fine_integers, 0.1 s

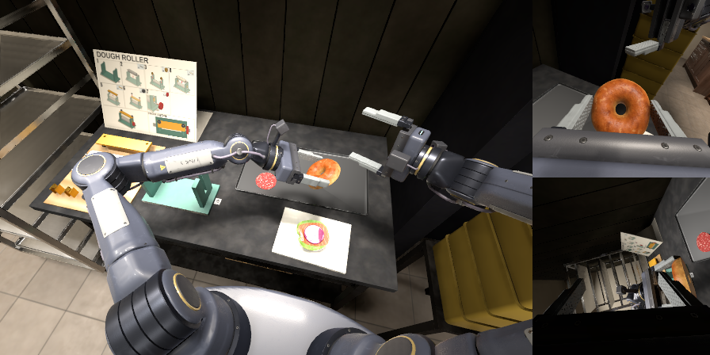R 499 -96 342, 45 89 -11, -18 -3 -98, 110. L 473 -25 225, 18 -93 -34, -95 -25 18, 84. Base. Camera 44 17 748, 58 14 -81, 24 -97 0
49895,-9608,34158,-16038,5147,-2386,11000,47292,-2500,22526,17083,-11490,10247,8425,0,0,0

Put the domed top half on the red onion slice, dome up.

49409,-10843,34347,-17346,4243,-2929,11000,44883,-3201,18626,18348,-12754,9454,8365,-8,-12,0
